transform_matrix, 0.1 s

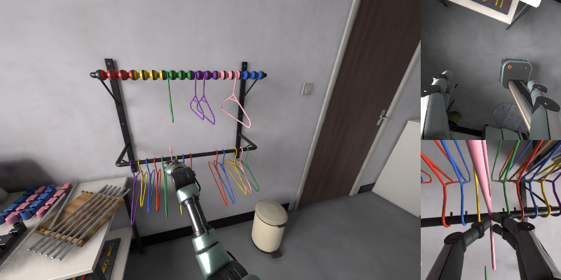R 779 -207 241, 95 -11 -29, 13 99 2, 1, tips 0 -9 146, 12 8 147, -12 9 147. L 350 400 353, 0 0 -100, 0 -100 0, 126, tips 0 75 145, 12 -74 147, -12 -74 147. Base. Head -30 23. Camera 134 -46 642, 80 -46 -39, -50 -87 0
right matrix: -0.286 0.126 0.950 0.779 0.060 0.992 -0.113 -0.207 -0.956 0.025 -0.291 0.241; gripper: 0.001; thumb: 0.000 -0.009 0.146; index: 0.012 0.008 0.147; middle: -0.012 0.009 0.147
left matrix: 1.000 0.001 -0.004 0.350 0.001 -1.000 -0.004 0.400 -0.004 0.004 -1.000 0.353; gripper: 0.126; thumb: 0.000 0.075 0.145; index: 0.012 -0.074 0.147; middle: -0.012 -0.074 0.147
base: 0.000 0.000 0.000
head: -0.525 0.402

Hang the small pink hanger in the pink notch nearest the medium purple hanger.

right matrix: -0.361 0.054 0.931 0.738 0.048 0.998 -0.039 -0.207 -0.931 0.031 -0.362 0.274; gripper: 0.000; thumb: 0.000 -0.003 0.143; index: 0.012 0.002 0.145; middle: -0.012 0.004 0.145
left matrix: 1.000 0.001 -0.002 0.350 0.001 -1.000 -0.003 0.400 -0.002 0.003 -1.000 0.353
